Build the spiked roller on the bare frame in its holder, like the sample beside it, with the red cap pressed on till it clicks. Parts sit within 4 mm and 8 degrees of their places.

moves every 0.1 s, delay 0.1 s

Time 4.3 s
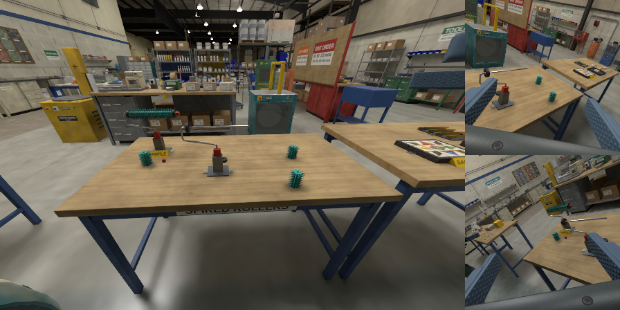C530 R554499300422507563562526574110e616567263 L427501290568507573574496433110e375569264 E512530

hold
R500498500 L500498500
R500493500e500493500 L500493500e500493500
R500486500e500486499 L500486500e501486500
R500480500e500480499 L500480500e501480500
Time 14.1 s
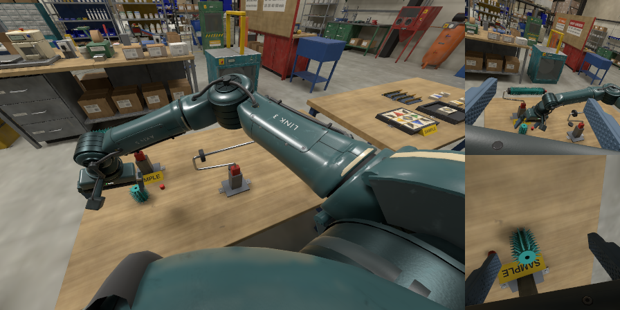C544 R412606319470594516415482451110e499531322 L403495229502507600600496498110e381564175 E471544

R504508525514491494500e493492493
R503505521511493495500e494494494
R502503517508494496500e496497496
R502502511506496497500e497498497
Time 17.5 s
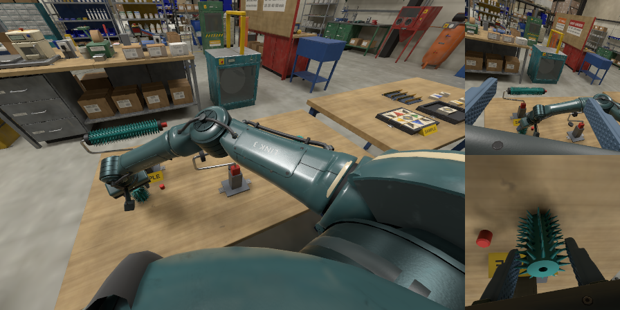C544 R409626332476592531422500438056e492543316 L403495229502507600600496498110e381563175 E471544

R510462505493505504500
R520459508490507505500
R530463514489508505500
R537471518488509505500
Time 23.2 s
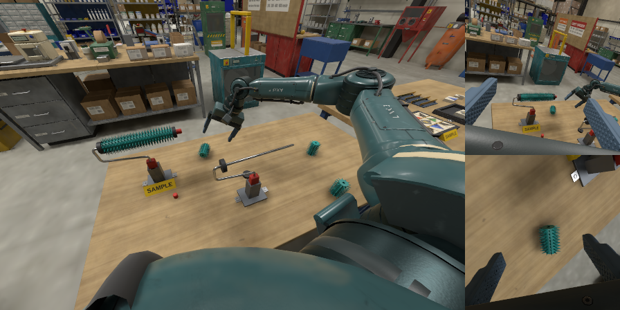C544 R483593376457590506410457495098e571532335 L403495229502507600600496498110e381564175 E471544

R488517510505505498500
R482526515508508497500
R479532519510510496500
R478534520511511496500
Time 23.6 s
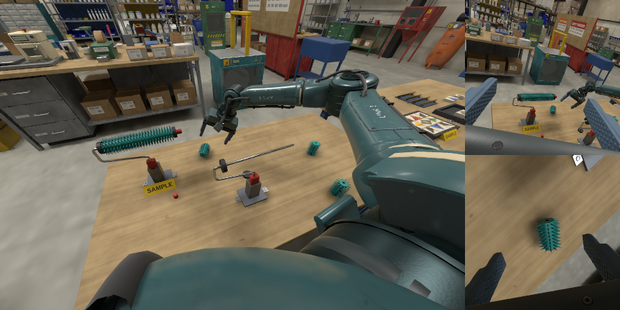C544 R476604382462590520408461501098e562535338 L403495229502507600600496498110e381564175 E471544

R478532519511511496500
R482525516509509497500
R488518511507506498500
R494509506504503499500
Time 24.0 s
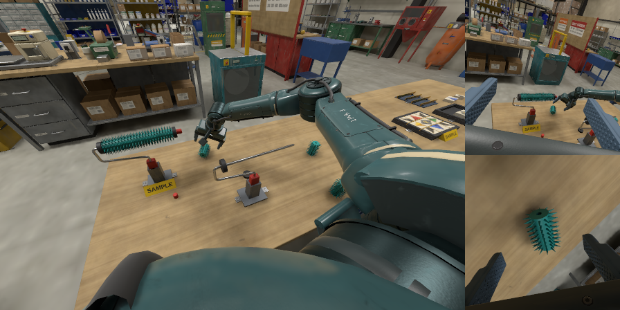C544 R469615388470588536407465508098e549539339 L403495229502507600600496498110e381564175 E471544

R498503502
hold
hold
R496512501
R492525502500500500494
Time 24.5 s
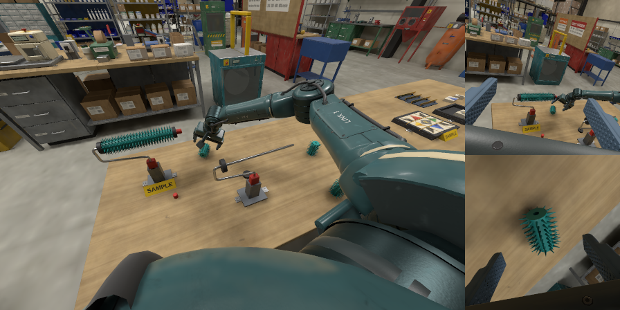C544 R468616389471588537407465509098e547540339 L403495229502507600600496498110e381564175 E471544

R490531505
R491528509500499500494
R493522508500499500494
R495515506500500500494
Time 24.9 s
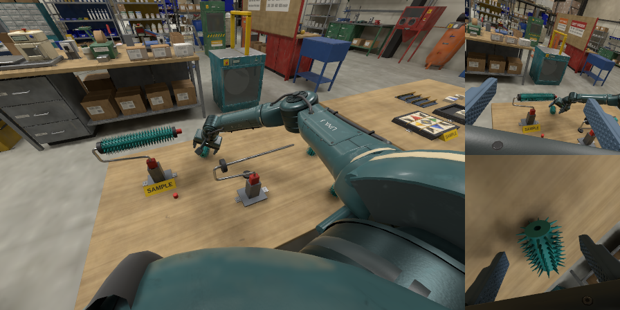C544 R464628392471588536406466508086e539548338 L403495229502507600600496498110e381564175 E471544

R497507504500500500494
R499503502501500500494
R500500500501500500496
R500500499500500500494
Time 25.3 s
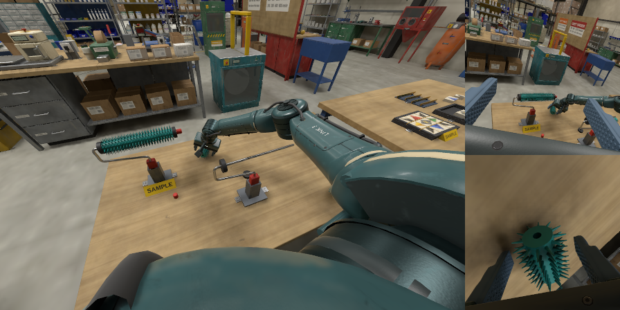C544 R463632393471588537406465508076e537550338 L403495229502507600600496498110e381564175 E471544

hold
R500500500500500500494
hold
R500500500500500500494
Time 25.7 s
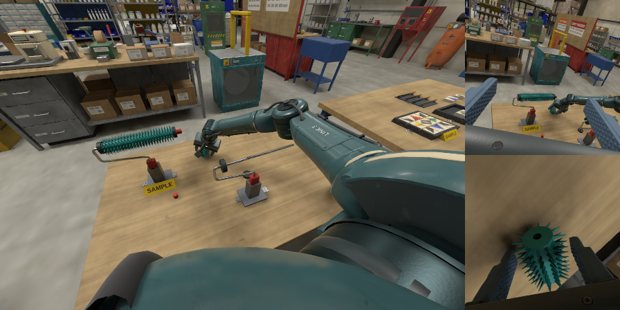C544 R463631393471588537406466508065e537550338 L403495229502507600600496498110e381564175 E471544

hold
R500500500500500500494
hold
hold
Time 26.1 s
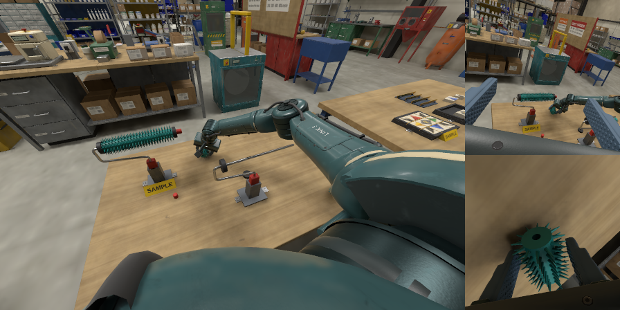C544 R463631393471588537406465508057e537550338 L403495229502507600600496498110e381564175 E471544

hold
R505488495499503499494
R511476490498505498500
R522467486498508497500e523469505
R532465484497511496500
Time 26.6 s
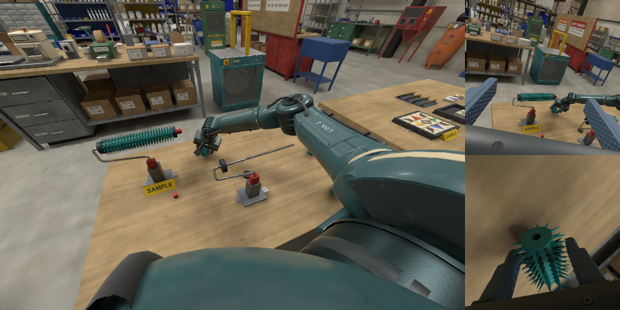C544 R467625390474589537406467513057e543542339 L403495229502507600600496498110e381564175 E471544

R541468485495513495500
R548475487495514494500
R553481489495515494500
R556485490495515494500
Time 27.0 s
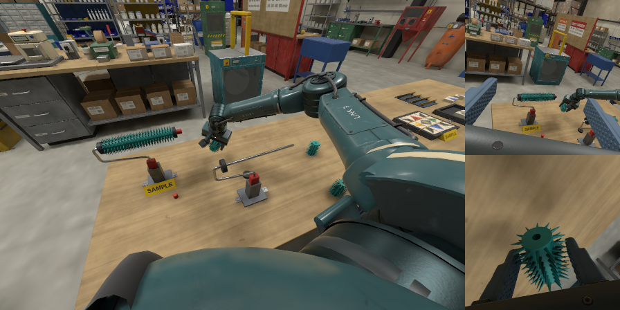C544 R485612384488593536409476533057e558532338 L403495229502507600600496498110e381564175 E471544

R557487491495515494500
R556487491495515494500
R556487490495515493500
R556487490495515493500
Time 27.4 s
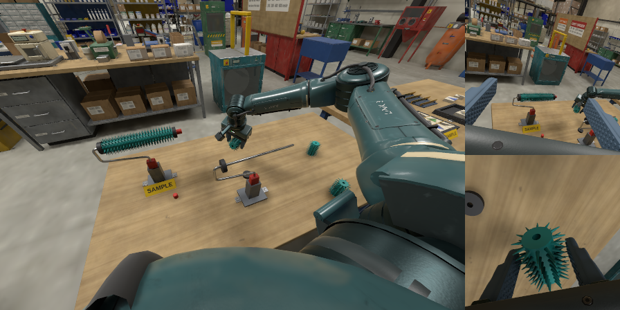C544 R509606380503595530417486553057e574529334 L403495229502507600600496498110e381564175 E471544

R556486490495515494500e532493485
R555486490495515494500e530493484
R555485488495515494500
R553484485495515494500
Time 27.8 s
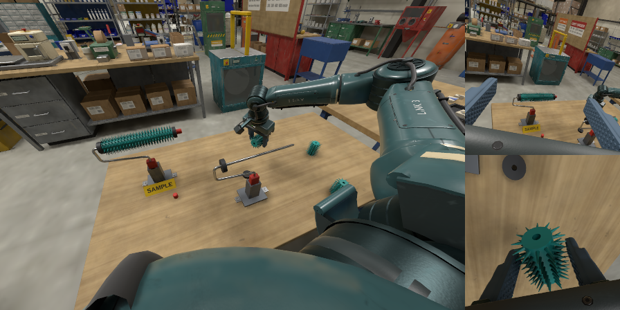C544 R532600376518596522429497571057e587526327 L403495229502507600600496498110e381563175 E471544

R551481480495516493500
R547479474495516493500
R540476468495516493500
R533475465495516494500
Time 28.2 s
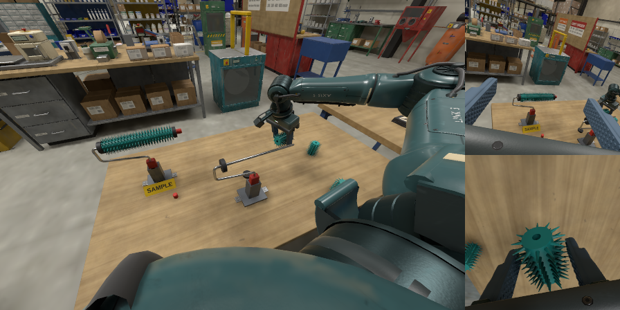C544 R553591366530595510448508585057e600528318 L403495229502507600600496498110e381563175 E471544

R524478469495513495500
R516484476496509496500
R507491487
R502497496
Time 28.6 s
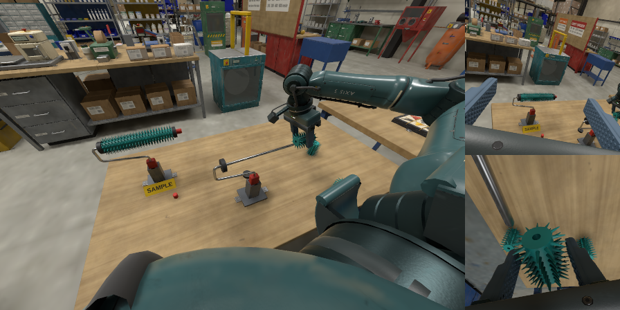C544 R562583355537593499463515592057e605530313 L403495229502507600600496498110e381563175 E471544

hold
hold
R497499496500500499500
R493497492
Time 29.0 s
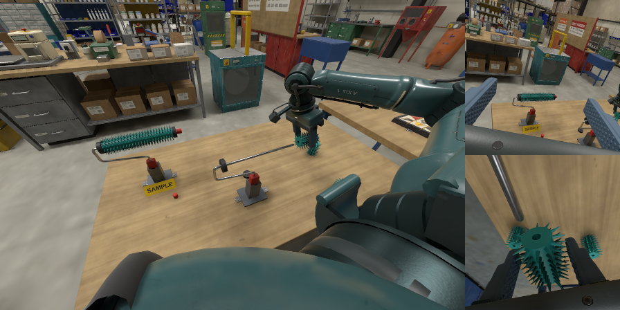C544 R562583354537593499463516592057e605530313 L403495229502507600600496498110e381563175 E471544

R492497492501499499500
R493499494
R493500495500500499500
R492500496
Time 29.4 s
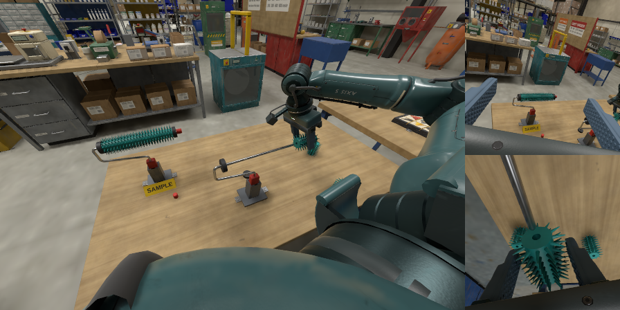C544 R559582351539592500463515592057e603529314 L403495229502507600600496498110e381563175 E471544

R492500497e495492504
R491500497e495492504
R486499494e492494507
R479500491
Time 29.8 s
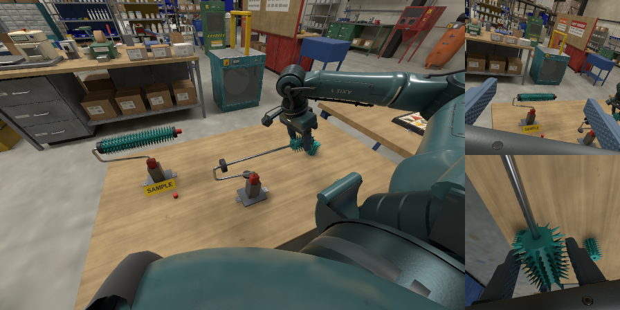C544 R555582349539592500463516592057e601527317 L403495229502507600600496498110e381563175 E471544

R470500488
R464500486
R463500485
R467500487
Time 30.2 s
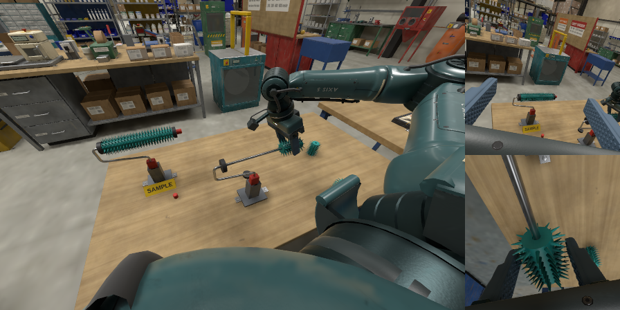C544 R542582344539592500463516592057e591523324 L403495229502507600600496498110e381564175 E471544

R476500490
R485500493
R493500496e495495502
hold
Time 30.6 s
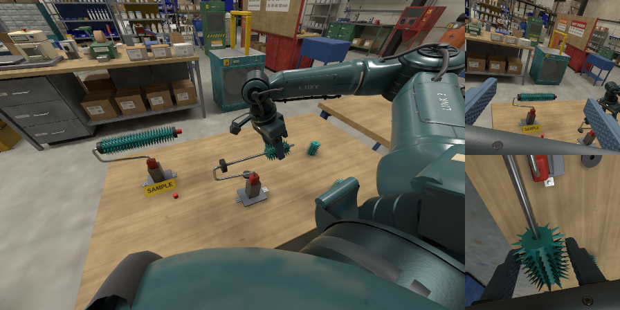C544 R533582340539592500463516592057e585520327 L403495229502507600600496498110e381564175 E471544

hold
hold
R500500501500500500519
hold
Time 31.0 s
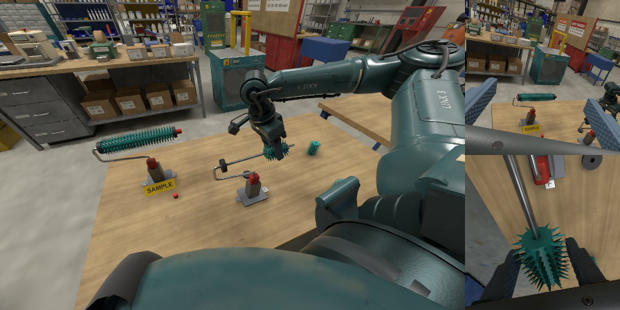C544 R533582340539592500463516592057e585520327 L403495229502507600600496498110e381563175 E471544

hold
hold
hold
hold
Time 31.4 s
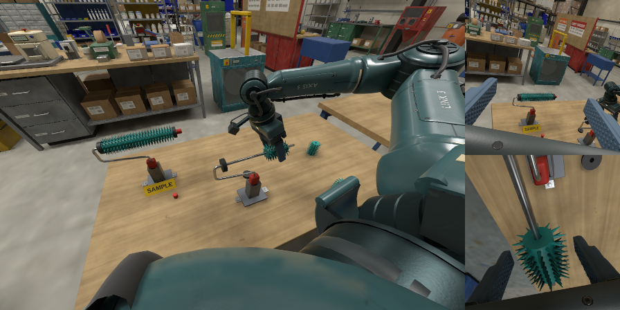C544 R533582340539592500463516592076e585520327 L403495229502507600600496498110e381563175 E471544

hold
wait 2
R494490499500500500522
R491479500
R502474505502500501500
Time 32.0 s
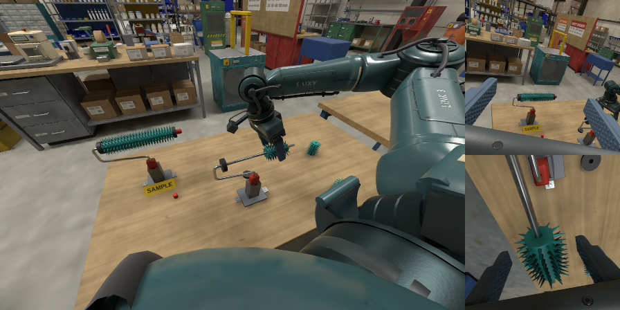C544 R531578340539592500463516592090e583518328 L403495229502507600600496498110e381563175 E471544

R518476511503500501500
R534488516
R543501519502499500500
R545511521503499500500
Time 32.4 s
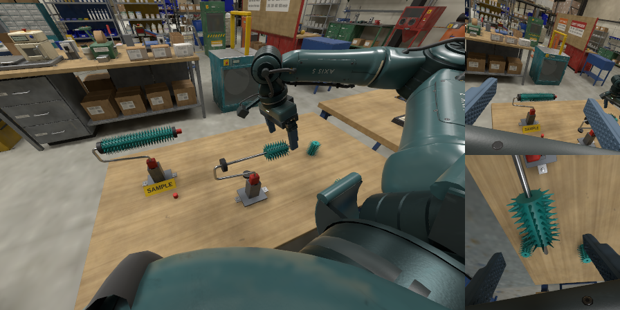C544 R543572346538593503463512592098e594521321 L403495229502507600600496498110e381564175 E471544

R543514523
R540518526502500500500
R537521529502500500500
R534523531503500500500
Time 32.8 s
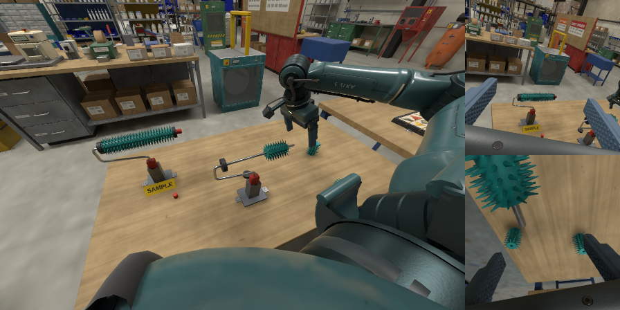C544 R561580357537593506462509592098e604529314 L403495229502507600600496498110e381564175 E471544

R531524532503500500500e505504494
R530525533503500500500
R530525533503499500500
R530526532
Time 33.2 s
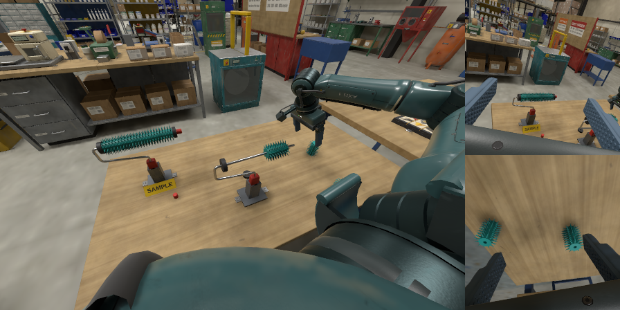C544 R574591371537592509462506592098e606531312 L403495229502507600600496498110e381564175 E471544

R530525533503500501500
R529525534503500501500
R529525533503499500500
R529524533503499500500
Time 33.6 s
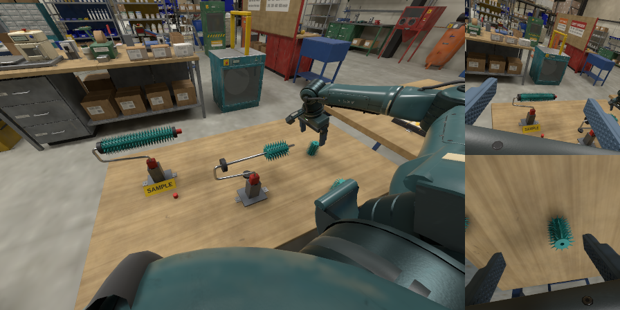C544 R587602385536592512462503592098e603532315 L403495229502507600600496498110e381564175 E471544

R528523532503500501500
R522519526
R514513518502500500500
R506506510
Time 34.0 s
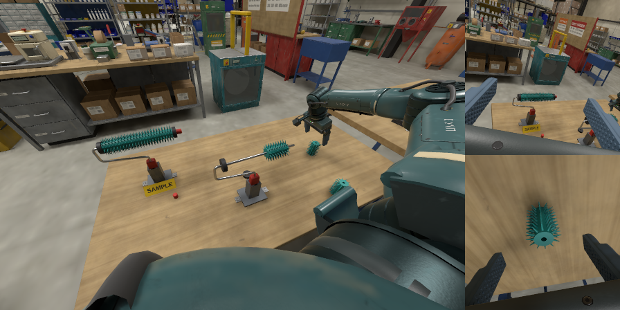C544 R597610396536592514462501592098e598534320 L403495229502507600600496498110e381564175 E471544

R501502504
hold
hold
R504512499500500500494
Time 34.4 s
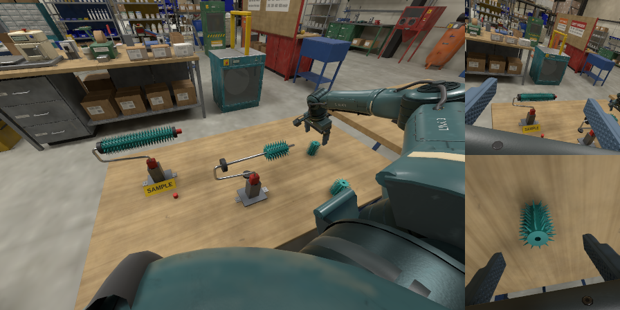C544 R598610397536592515462500592098e598534320 L403495229502507600600496498110e381564175 E471544

R509524498
R512531500500500500494e497514502 Le500500500
R512529503
R510523503500500500494
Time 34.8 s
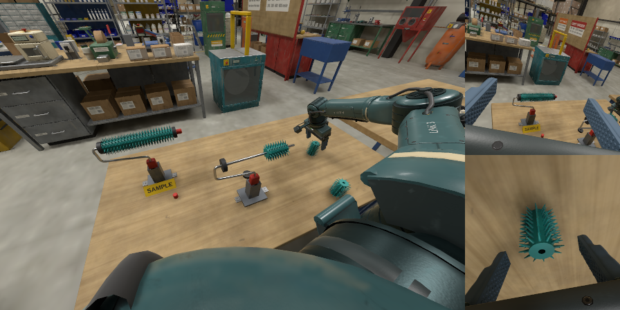C544 R602622397536592514462501592086e596539322 L403495229502507600600496498110e381564175 E471544

R505516503
R503508501501500500496
hold
R500500500
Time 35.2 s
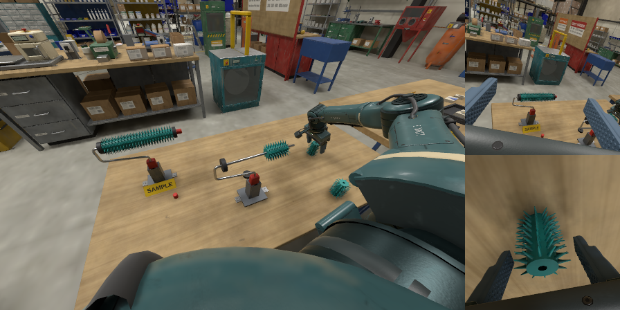C544 R604626397536592515462500592076e594541323 L403495229502507600600496498110e381564175 E471544

R499500501500500500494
hold
R500500500500500500494
hold
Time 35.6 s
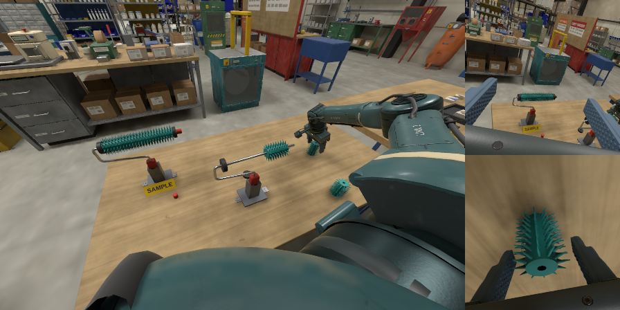C544 R604626397536592515462500592064e594541323 L403495229502507600600496498110e381564175 E471544

R500500500500500500494
R500500500
R500500500500500500494
hold
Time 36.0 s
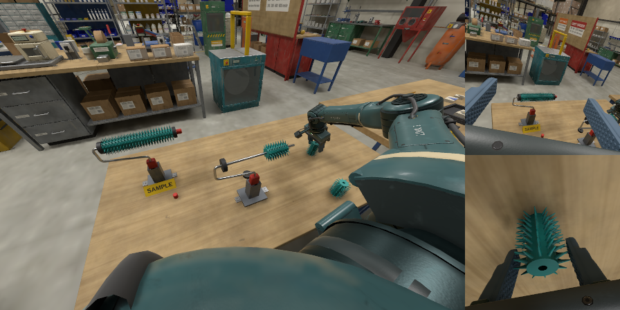C544 R604626397536592515462500592058e594541323 L403495229502507600600496498110e381564175 E471544

R500500500500500500494
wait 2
R496491498498499505500
R490482495497498510500
R486475493496498514500
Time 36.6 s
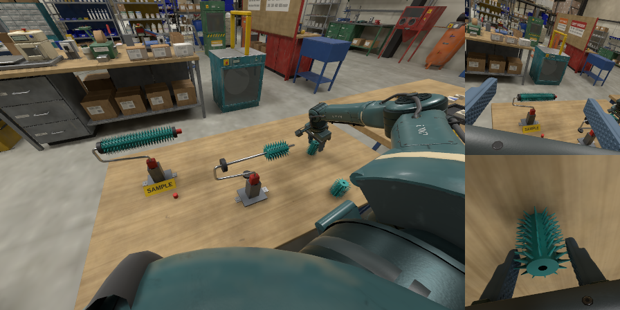C544 R602623396529595513461499592057e597539321 L403495229502507600600496498110e381564175 E471544

R483473490495498516500
R482473488495498518500
R483475487495498519500
R483479485495498519500
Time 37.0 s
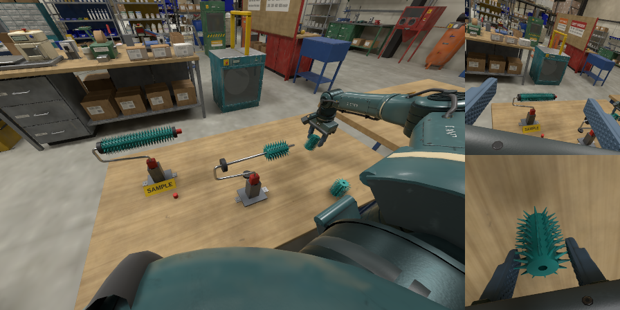C544 R595611392504600507459495591057e603537316 L403495229502507600600496498110e381564175 E471544

R483482483495498518500
R484485482495498518500
R484487481494498518500
R485488480494498518500
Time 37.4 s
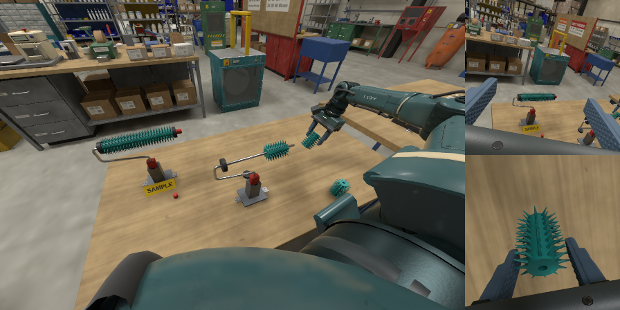C544 R588604384477597499458491590057e607537311 L403495229502507600600496498110e381564175 E471544

R485487480495497519500
R485486480495497519500
R485486480495498518500
R485486480495498518500
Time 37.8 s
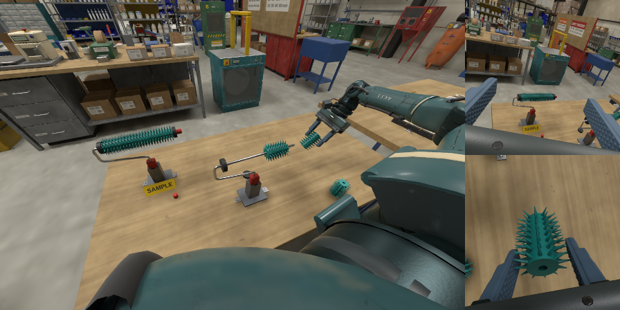C544 R581598375452587491458486590057e610537306 L403495229502507600600496498110e381564175 E471544

R486486480494498518500
R485486480494498519500
R486485480495498519500
R486485480495497518500
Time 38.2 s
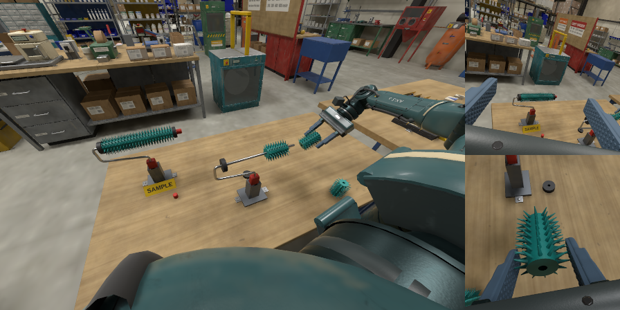C544 R575592367430569483460482590057e613538303 L403495229502507600600496498110e381564175 E471544

R486485480495497518500
R486485481495498518500
R488485482495498517500
R491487485496498514500
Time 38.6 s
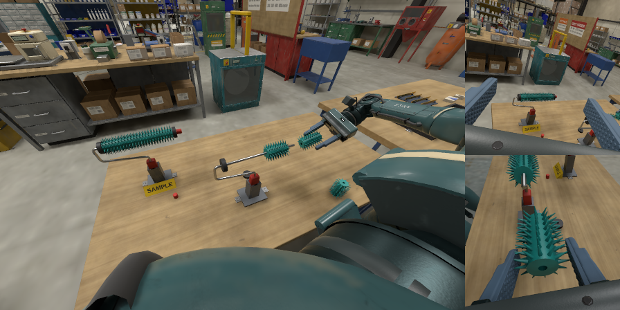C544 R569586358415547476462478590057e615538300 L403495229502507600600496498110e381564175 E471544

R493491489497498511500
R496495494498499506500
hold
hold
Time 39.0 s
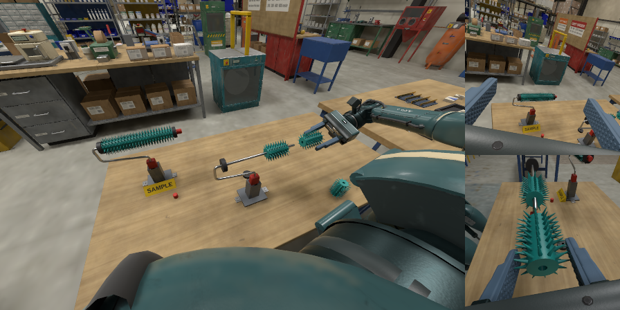C544 R567583355411538473463477590057e615538299 L403495229502507600600496498110e381564175 E471544

hold
R494500497500501500500
R487501494
R486500492500501500500
R488500494e503502492
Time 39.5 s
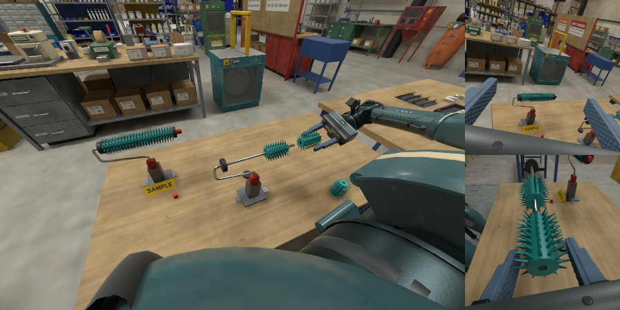C544 R564583354411538474464477590057e616538297 L403495229502507600600496498110e381564175 E471544

R491500496e502503494
R492500497
R492500497
R491500496
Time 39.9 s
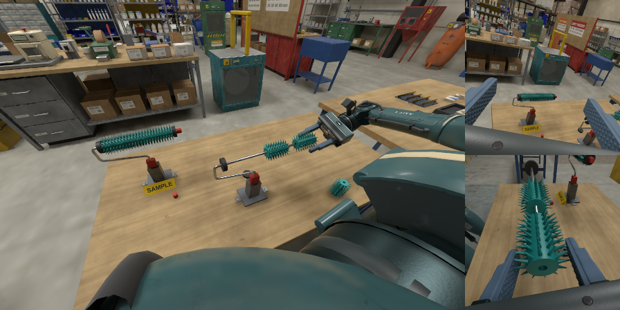C544 R560583352411538474464477590057e617538295 L403494229502507600600496498110e381563175 E471544

R486500494
R480500492
R471500489
R464500486
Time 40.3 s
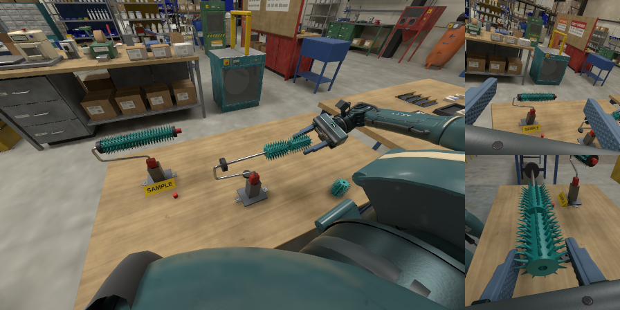C544 R552583349411538474464477590057e618538293 L403494229502507600600496498110e381563175 E471544

R464500485
R468500487
R476500490
R484500493
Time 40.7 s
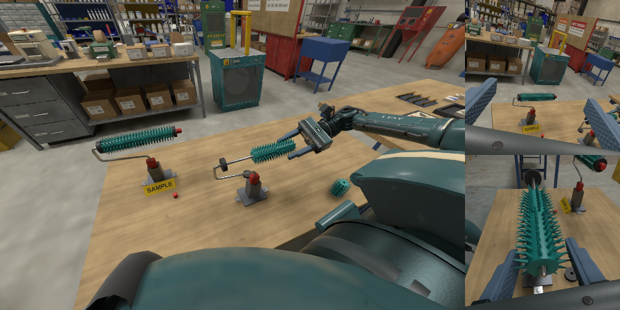C544 R538583343411538474464477590057e618538293 L403494229502507600600496498110e381563175 E471544

R492500497
hold
hold
hold
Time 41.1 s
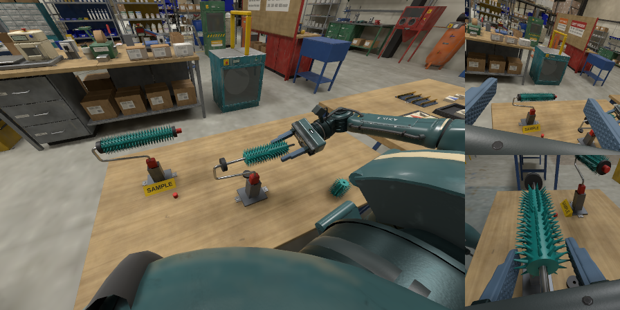C544 R535583342411538474464477590057e618538293 L403494229502507600600496498110e381563175 E471544

R501500500500500500519
hold
hold
hold
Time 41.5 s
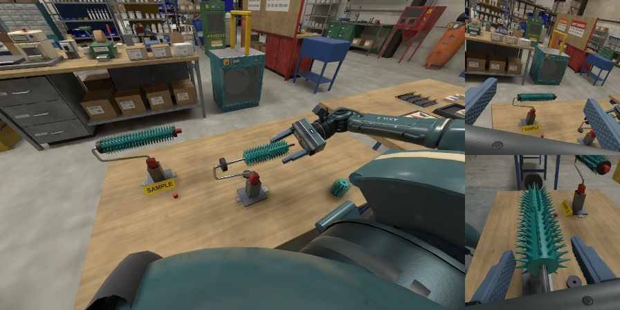C544 R535583342411538475464477590076e618537293 L403494229502507600600496498110e381563175 E471544

hold
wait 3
R509495502501500496522
R520491504503500492500e505503488 Le501500500
R529489504506500488500
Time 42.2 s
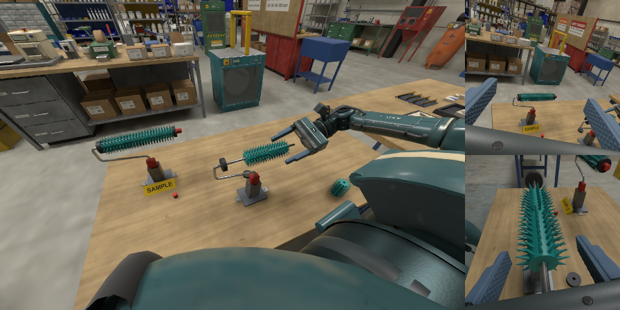C544 R539581343413544475463477590091e619538291 L403494229502507600600496498110e381563175 E471544

R534490504507499485500
R535496502507499483500
R533501500507499483500
R531507497507499483500
